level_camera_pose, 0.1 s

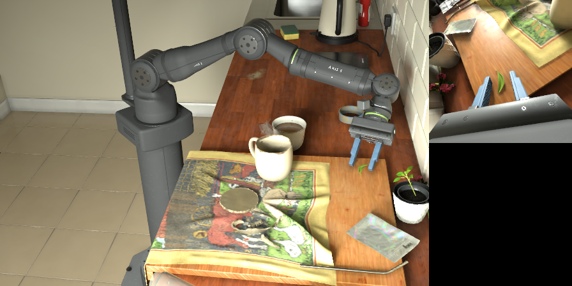R 345 816 1199, -39 64 -67, -86 0 51, 41. Camera 849, -3 52 85, 100 6 0
R586704550461564433414500551041

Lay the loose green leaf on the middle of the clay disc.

R586704550461564433414500551038
